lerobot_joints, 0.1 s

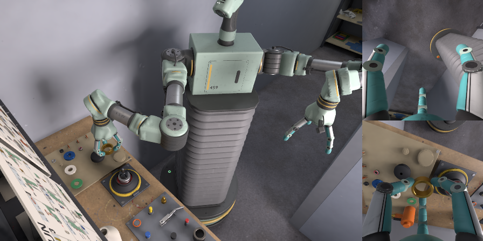R joints 85 1 87 125 53 117 -10, 272 -496 110, -1 0 -100, 90 43 -1, 41, tips 0 -28 147, 24 14 147, -26 15 146. L joints 109 51 -86 118 -115 126 -65, 404 240 262, 0 0 -100, 0 -100 0, 142, tips 0 82 147, 71 -41 147, -71 -41 147. Torso joints 386. Base. Camera 974 -329 929, -71 13 -69, 12 99 5
{"right_j1.pos": 84.9, "right_j2.pos": 0.8, "right_j3.pos": 87.1, "right_j4.pos": 124.6, "right_j5.pos": 53.5, "right_j6.pos": 116.9, "right_j7.pos": -9.7, "right_grip.pos": 29, "right_thumb_x.pos": 0.0, "right_thumb_y.pos": -28.3, "right_thumb_z.pos": 146.7, "right_index_x.pos": 23.8, "right_index_y.pos": 14.1, "right_index_z.pos": 146.5, "right_middle_x.pos": -25.8, "right_middle_y.pos": 15.0, "right_middle_z.pos": 146.3, "left_j1.pos": 109.0, "left_j2.pos": 51.3, "left_j3.pos": -85.9, "left_j4.pos": 118.4, "left_j5.pos": -114.6, "left_j6.pos": 125.6, "left_j7.pos": -64.8, "left_grip.pos": 100, "left_thumb_x.pos": 0.0, "left_thumb_y.pos": 82.0, "left_thumb_z.pos": 146.6, "left_index_x.pos": 71.1, "left_index_y.pos": -41.0, "left_index_z.pos": 146.5, "left_middle_x.pos": -71.1, "left_middle_y.pos": -41.0, "left_middle_z.pos": 146.5, "t1.pos": 385.9, "forward.pos": 0.0, "left.pos": 0.0, "turn_left.pos": 0.0}

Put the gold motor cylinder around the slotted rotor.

{"right_j1.pos": 86.5, "right_j2.pos": -7.4, "right_j3.pos": 83.3, "right_j4.pos": 121.6, "right_j5.pos": 49.0, "right_j6.pos": 120.0, "right_j7.pos": -0.3, "right_grip.pos": 18, "right_thumb_x.pos": 0.0, "right_thumb_y.pos": -17.6, "right_thumb_z.pos": 142.9, "right_index_x.pos": 9.9, "right_index_y.pos": 6.3, "right_index_z.pos": 140.7, "right_middle_x.pos": -12.1, "right_middle_y.pos": 6.0, "right_middle_z.pos": 140.5, "left_j1.pos": 109.0, "left_j2.pos": 51.4, "left_j3.pos": -85.8, "left_j4.pos": 118.4, "left_j5.pos": -114.6, "left_j6.pos": 125.6, "left_j7.pos": -64.8, "left_grip.pos": 100, "left_thumb_x.pos": 0.0, "left_thumb_y.pos": 82.0, "left_thumb_z.pos": 146.6, "left_index_x.pos": 71.1, "left_index_y.pos": -41.0, "left_index_z.pos": 146.5, "left_middle_x.pos": -71.1, "left_middle_y.pos": -41.1, "left_middle_z.pos": 146.5, "t1.pos": 386.0, "forward.pos": 0.1, "left.pos": 0.2, "turn_left.pos": 0.0}
